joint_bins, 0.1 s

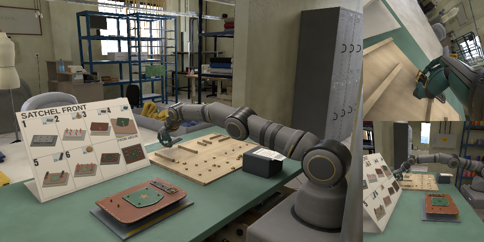R joints -6 69 -21 31 7 41 5, 744 -28 38, 5 -18 -98, 99 -9 7, 16, tips 14 19 91, 15 57 92, 5 37 54. Torso joints 505. Base. Camera -171 746 450, 70 -67 -24, -69 -72 -1

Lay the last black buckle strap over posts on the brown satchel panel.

128 128 128 126 128 130 128 2 128 128 128 128 128 128 128 128 128 128 128 128 128
